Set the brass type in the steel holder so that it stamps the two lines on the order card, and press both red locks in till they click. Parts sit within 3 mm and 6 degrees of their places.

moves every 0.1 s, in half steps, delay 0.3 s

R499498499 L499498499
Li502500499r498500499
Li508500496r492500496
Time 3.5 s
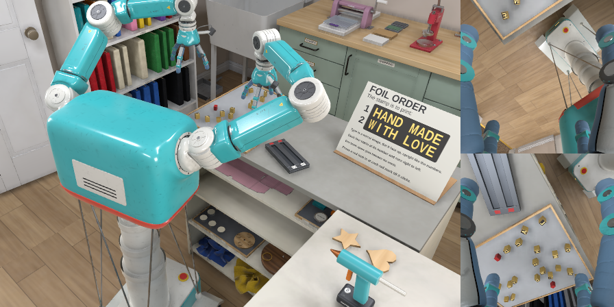C537 R534684566500600500411500546126t500427623i572500623m500572623r428500623e560645500 L468671610499600500588501453126t500573623i573500623m500427623r427500623e398632611

Li514500492r486500492
Li519500488r481500488
Li515500491r485500491
Li511500492r489500492
hold
Li503500497r497500497
Lt500499500m500501500
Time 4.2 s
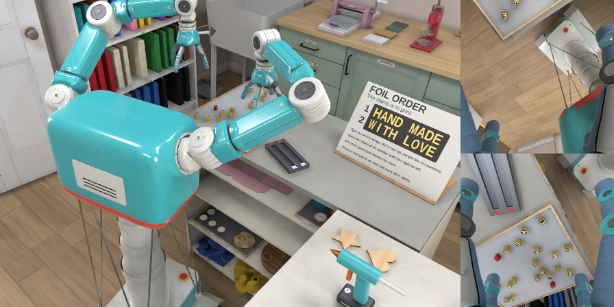C537 R534684566500600500411500546126t500427623i572500623m500572623r428500623e560645500 L468671610499600500589501453126t500573623i590500613m500427623r410500613e398632611

L499490499t500491500m500509500
L499478499t500488500m500512500
L500478497t500489500m500511500
Lt500492500m500511500
Lt500494500m500511500
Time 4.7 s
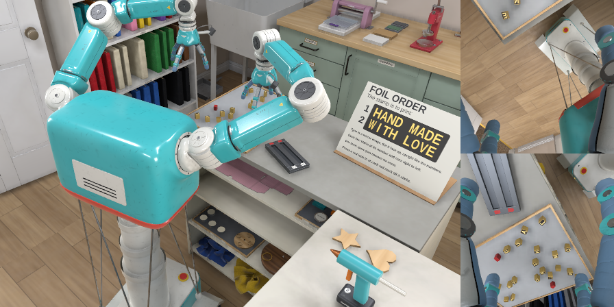C537 R534684566500600500411500546126t500427623i572500623m500572623r428500623e560645500 L468670611499600500589501454126t500570623i596500608m500430623r404500608e398632611

L499496499t500495500m500511500
Lt500495500m500511500
Lt500494500m500511500
Lt500493500m500511500
L500494497t500492500m500512500
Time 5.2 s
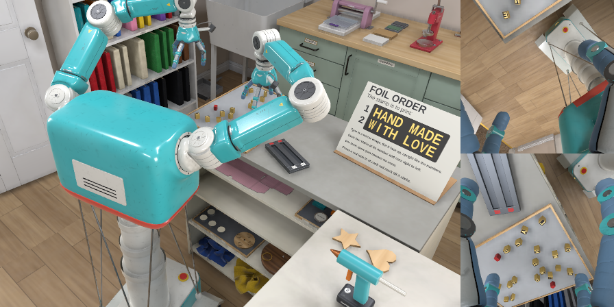C537 R534684566500600500411500546126t500427623i572500623m500572623r428500623e560645500 L468668611499600500589501454094t500556624i596500608m500448624r404500608e399632610

Lt500492500m500512500
Lt500492500m500512500
Lt500491500m500513500
Lt500488500m500513500
L499498499t500487499m500506499
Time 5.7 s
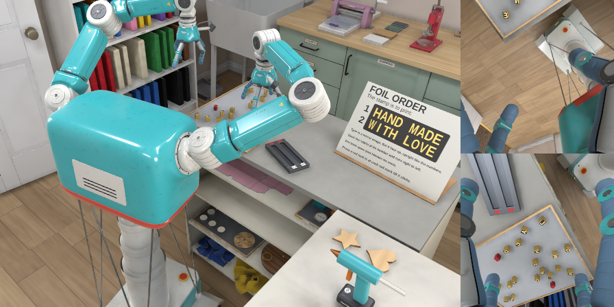C537 R534684566500600500411500546126t500427623i572500623m500572623r428500623e560645500 L468667610499600500589501454068t500545624i596500608m500464624r404500608e399631610

Lt500487499m500506499
R499496499 Lt500489499m500502499
R499492499 L499492499t500494498i499500501m500512496r501500501
R499484499e504496501 L497484497t500498500i500500501m500501500r500500501e500494506
R500474497e506488503 L499474496t500496499m500506498e501488507
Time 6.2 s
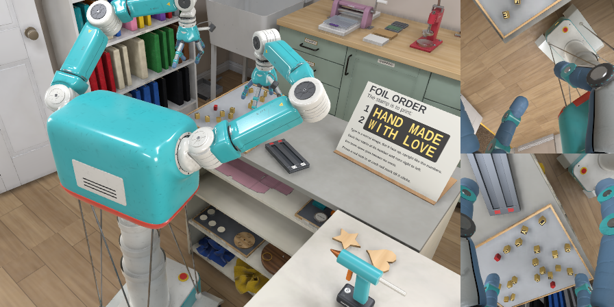C537 R534684566500600500411500546126t500427623i572500623m500572623r428500623e560645500 L468667610499600500589501453037t500528623i596500608m500478623r404500608e399631610

R500468497e504480501 L499468499t500487495i497500503m500515492r503500503e503478506
R499460499e503474503 L499462499t500499501i499500500m500498501r501500500e501472504
R499452499e503468503 L499452499t500495498i498500502m500507497r502500502e503468503
R499446499e501464504 L499444499t500505503i502500498m500489505r498500498e504464499
R500448497e500464503 L499448499t500503502e504464499
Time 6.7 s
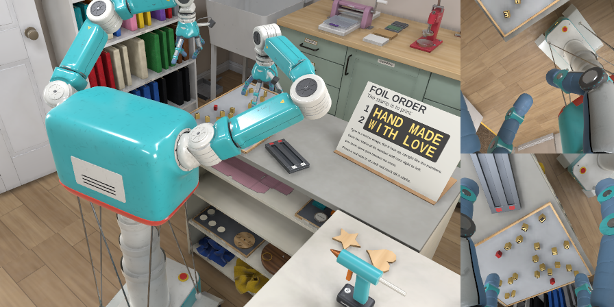C537 R534679566500600500411500546126t500427623i572500623m500572623r428500623e560642500 L468662610499600500588501453017t500518621i596500609m500487620r404500609e399629611

R499454499e501464501 L500456497e503464500
R499456499e501464501 L500456497i502500498r498500498e501464501
R499454499e501462501 L499454499e500462500
R499456499e501464501 L499456499e500462500
R499458499e501464501 L499458499e501464501
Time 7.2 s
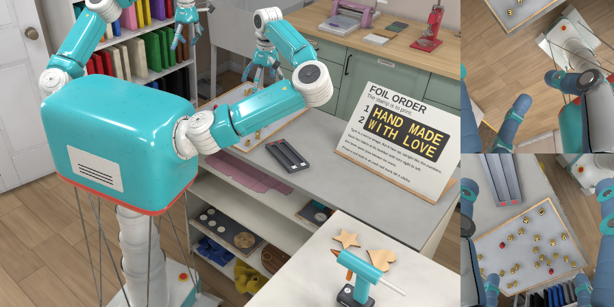C537 R534666566500600500411500546126t500427623i572500623m500572623r428500623e561633501 L468650610499600500589501453023t500519623i594500611m500482623r406500611e400619611

R499456499e500462500 L499456499e501464501
R499458499e500464500 L499458499e501464501
R499460499e501466501 L499460499e501464501
R500456497e501466501 L499456499e501464501
R501456499e501464501 L499456499e501462501
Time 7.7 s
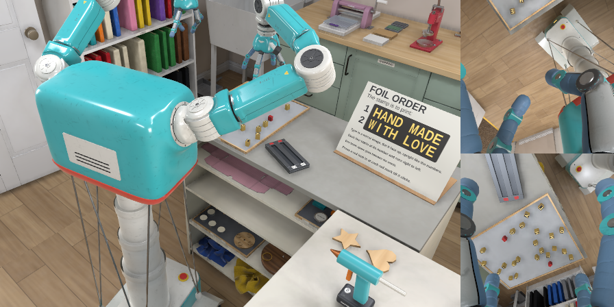C537 R534655566500600500411500546126t500427623i572500623m500572623r428500623e561622502 L468638610499600501588501453025t500520623i595500610m500481623r405500610e401608611

R499456499e501462501 L499456499e501462501
R499458499e501464501 L500458497e501462501
R499458499e501464501 L500456497e501462501
R499456499e501462501 L500456497e501462501
R499456499e501462501 L499458499e501462501
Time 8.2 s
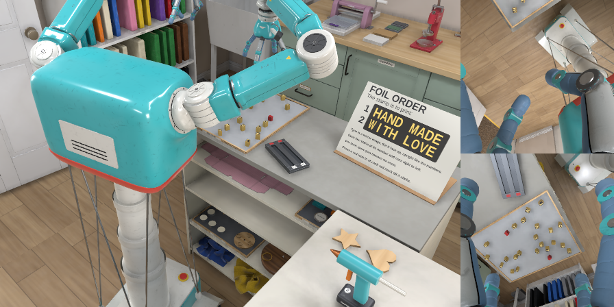C537 R534644566499600500411500546126t500427623i572500623m500572623r428500623e561612502 L468627610499600501588501453026t500520623i595500610m500481623r405500610e401598611

R499458499e501464501 L499458499e501464501
R499458499e501466501 L499458499e501464501
R499458499e503466503 L499458499e501464501
R499458499e503466503 L499458499e500464503
R500456497e503464503 L499456499e503464503
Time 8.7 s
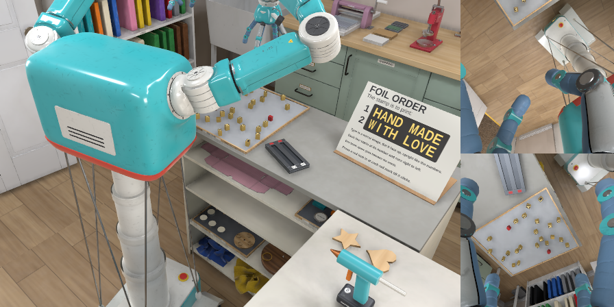C537 R534633566500600500411500546126t500427623i572500623m500572623r428500623e561602503 L468616610499600500588501453026t500520623i595500610m500481623r405500610e401588611

R500454497e501464501 L500454497e503464503
R499458499e503466503 L500458497e501464504
R499466499e504468501 L499466499e498466507
R499474499e503476500 L499476499e498474507
R499484499e503490500 L499484499e501488504
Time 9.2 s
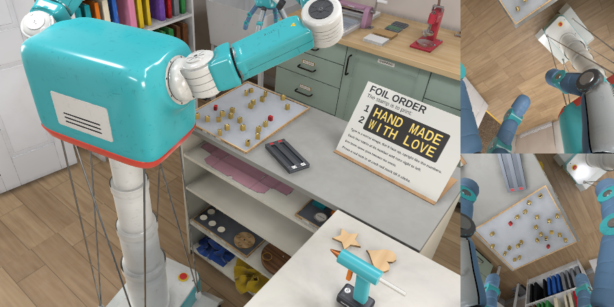C537 R534621566499600500411500546126t500427623i572500623m500572623r428500623e562592503 L468604610499600501588501453026t500520623i595500610m500481623r405500610e402578612

Re501500501
hold
hold
hold
hold
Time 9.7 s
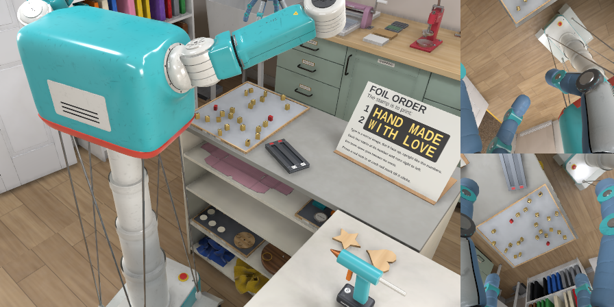C537 R534616566500600500411500546126t500427623i572500623m500572623r428500623e563587504 L468599610499600501588501453026t500520623i595500610m500481623r405500610e402573613

hold
B500500496
B500500490
B500500481
B499499473
R499496493 L499494493 B499499467
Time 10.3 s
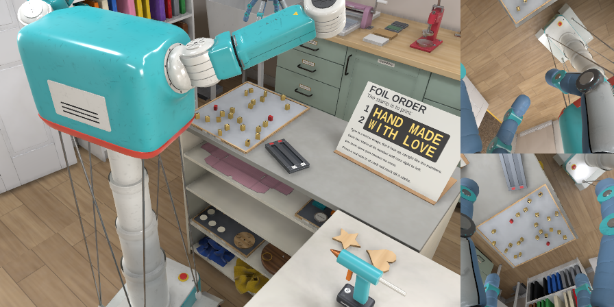C537 R534616566499600500411500546126t500427623i572500623m500572623r428500623e562587504 L469599610499600501588501453026t500520623i595500610m500481623r405500610e402573613

B499497462
L501498499 B499496456
B499495450
R501498499 B499493443
B499492439
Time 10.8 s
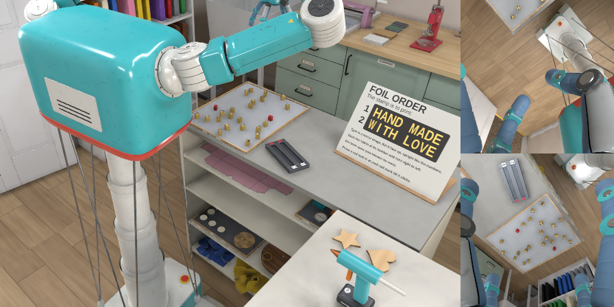C537 R537616553500600500417500556126t500427623i572500623m500572623r428500623e559587490 L477599604499600501582501443026t500520623i595500610m500481623r405500610e411572615

B498490435
B498487432
B498485426
R501496499 L501498499 B498483424
R500496497 L500496497 B498481422
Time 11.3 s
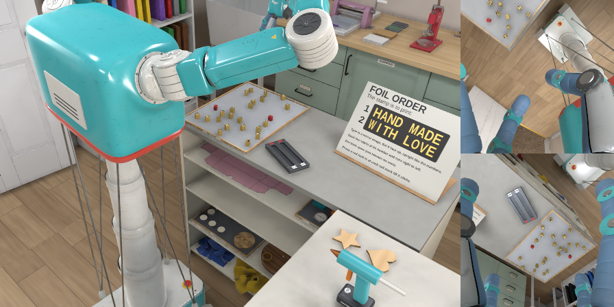C537 R541616529500600500431500573126t500427623i572500623m500572623r428500623e549587463 L494599592499600501568501427026t500520623i595500610m500481623r405500610e430573617

R497496497 B500478418
B501475417
R501498499500502500500 B502472419
B502470419
B503467421
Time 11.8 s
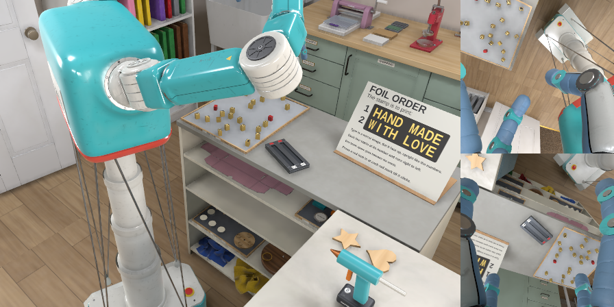C537 R536616495500600500456500590126t500427623i572500623m500572623r428500623e526587431 L510599570500600501543501410026t500520623i595500610m500481623r405500610e456572612

B503465427
B503462433
B503460435
B503458436
B502455447
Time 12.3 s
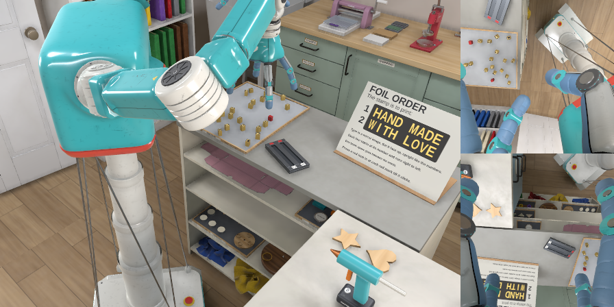C537 R523616463500600501487499599126t500427623i572500623m500572623r428500623e491587405 L522599542500600501513501401026t500520623i595500610m500481623r405500610e484572599

B502452453
B501450454
B501448460
B501445465
B501444471
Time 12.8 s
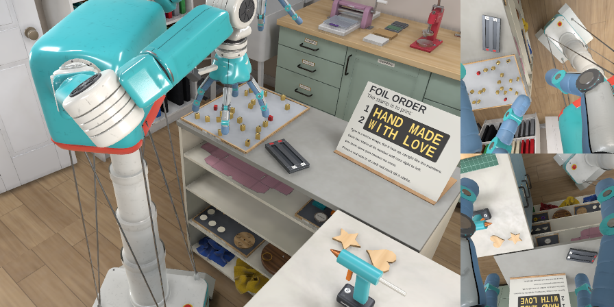C537 R505616439500600500516500599126t500427623i572500623m500572623r428500623e458587393 L526599516500600501484501401026t500520623i595500610m500481623r405500610e505572581

B500442480
R501498501 L500498503 B499440487
R500498503500498500500 B499439489
B498438486
R493496498 B498437498
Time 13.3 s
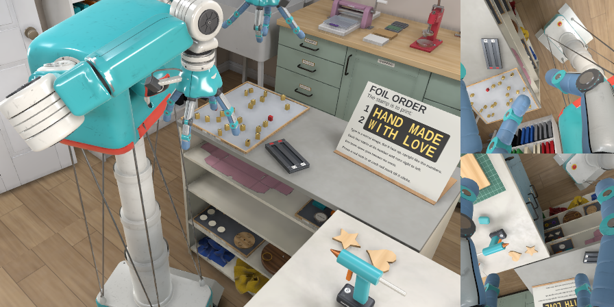C537 R492616428500600501532499595126t500427623i572500623m500572623r428500623e435587390 L526599499500600501468501405026t500520623i595500610m500481623r405500610e517572566

B498436507
hold
hold
hold
hold
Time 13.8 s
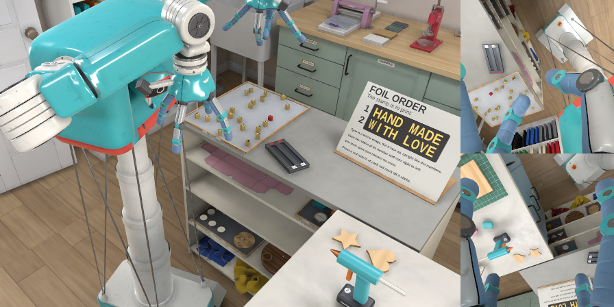C537 R490616425500600501536499593126t500427623i572500623m500572623r428500623e430588390 L526599495500600501464501407026t500520623i595500610m500481623r405500610e521572562

hold
hold
hold
hold
hold
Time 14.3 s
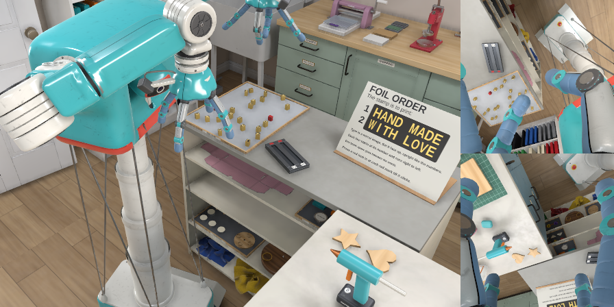C537 R489616426500600501535500594126t500427623i572500623m500572623r428500623e431587390 L526599496501600501464501407026t500520623i595500610m500481623r405500610e520572563

B500500500
hold
R497498500 L500502500
R492498494500502500500 L507508496500502503500
R487496498 L503510500497502503500
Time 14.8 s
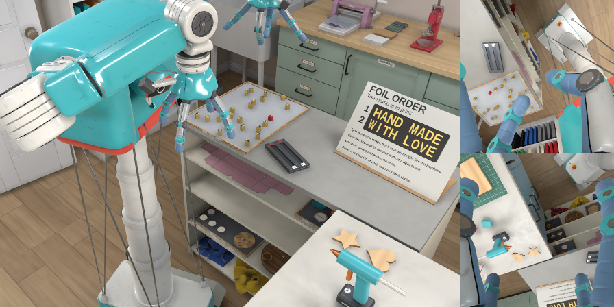C537 R491616426500600501534499594126t500427623i572500623m500572623r428500623e432587390 L526599497501600501466501406026t500520623i595500610m500481623r405500610e521572563

L508516509496502504500
R503496506500498500500 L521526516497500506500e525530515
R508498503 L529534516497500508500e531540518
L532540513494502508500e531542523
L529544516494502508500e531546526
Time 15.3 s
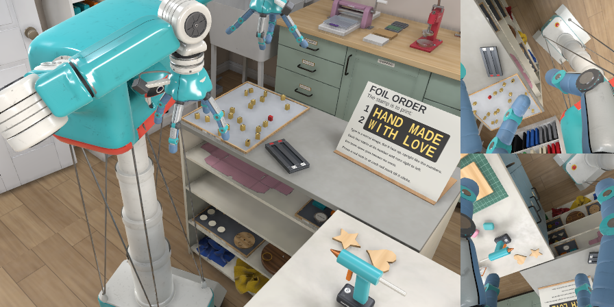C537 R488616425500600500537500593126t500427623i572500623m500572623r428500623e429588390 L528603496498600499462498407026t500520623i595500610m500481623r405500610e523575563

R494496503 L528548523494500508500e532552528
L532554528493500510500e533558535
L536564529491500511500e532564542
L539570532490500510500e530572543
L537572536491498508500e526576544
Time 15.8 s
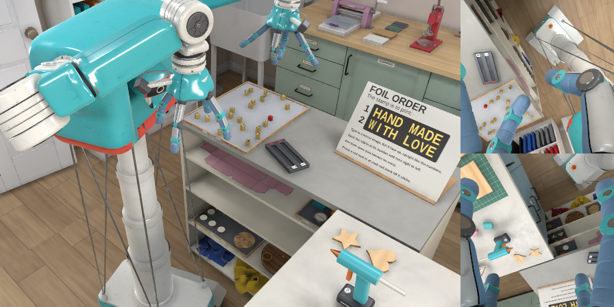C537 R488616425500600501536499593126t500427623i572500623m500572623r428500623e430587390 L537615501490599494462491408026t500520623i595500610m500481623r405500610e531587569

R497496503 L535574542491496508500e520578550
L532580547489496508500e516582557
L530586552489496508500e510582565
L530588557490494507500e501580568
L526590564490494504500e494584569
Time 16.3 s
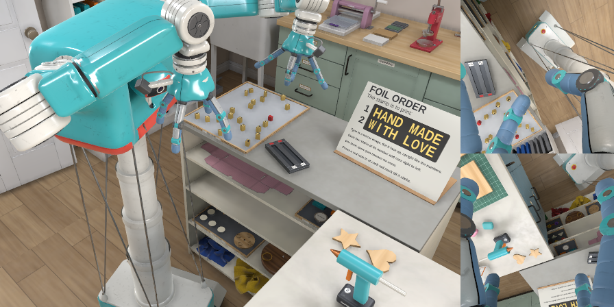C537 R489616425500600501536499593126t500427623i572500623m500572623r428500623e430588390 L547636510481597485465479409026t500520623i595500610m500481623r405500610e539606582

L518590568491492503500e486584572
L513592574493490501500e477582575
L510588579494490500500e469574577
L505588584496490499500e462568578
L498586588499490496500e455562580
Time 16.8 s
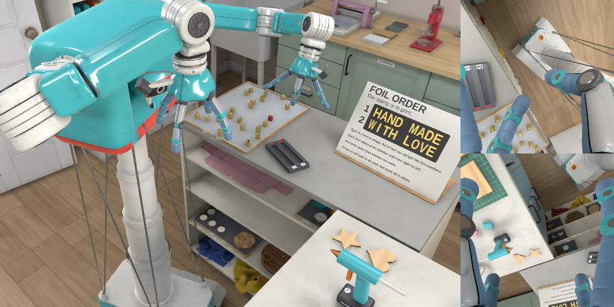C537 R489616425500600501536499593126t500427623i572500623m500572623r428500623e430588390 L554661526477594475471469409026t500520623i595500610m500481623r405500610e538629601

L491582589501492496500e447556578
L485578592501492496500e442550575
L481574593503492494500e438540577
L477566594507494493500e436528572
L473560593509494492500e435520568
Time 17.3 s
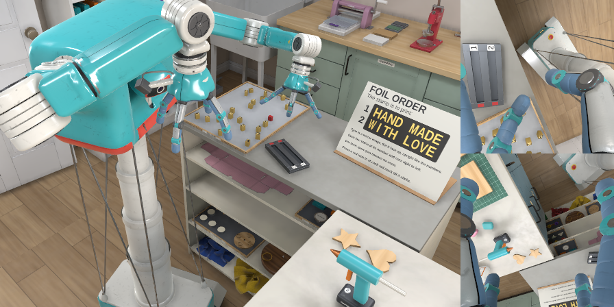C537 R489616425500600501536499593126t500427623i572500623m500572623r428500623e430588390 L554685550482594471478468408026t500520623i595500610m500481623r405500610e527648622

L468554591509496492500e434514564
L464548590510498493500e434508561
L464540584510500493500e437500555
L463534580511500492500e440496550
L460526574513502493500e444490546
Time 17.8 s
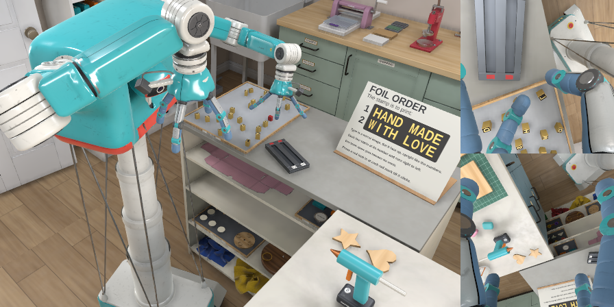C537 R489616425500600501536499593126t500427623i572500623m500572623r428500623e430587390 L547703575490597476481475405026t500520623i595500610m500481623r405500610e509655642

L460522569511502495500e447486540
L463518563511504495500e451484536
L463512557511506495500e457482530
L466508552511506495500e461480526
L471506545510504496500e466480522
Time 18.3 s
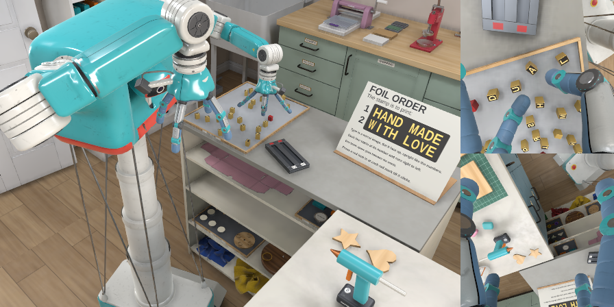C537 R489616425500600501536499593126t500427623i572500623m500572623r428500623e430588390 L537711595496599486479486403026t500520623i595500610m500481623r405500610e492653655

L472504538509504497500e471482519
L475502532507506499500e476484515
L478500526507506499500e479488512
L483500522506504497500
L487500515504504499500
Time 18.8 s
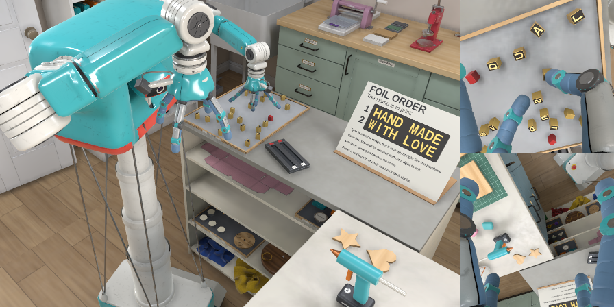C537 R489616425500600501536500593126t500427623i572500623m500572623r428500623e430588390 L529714608499600496473496404026t500520623i595500610m500481623r405500610e482648662

L491498511
L494498506
hold
hold
L487498501501516499500
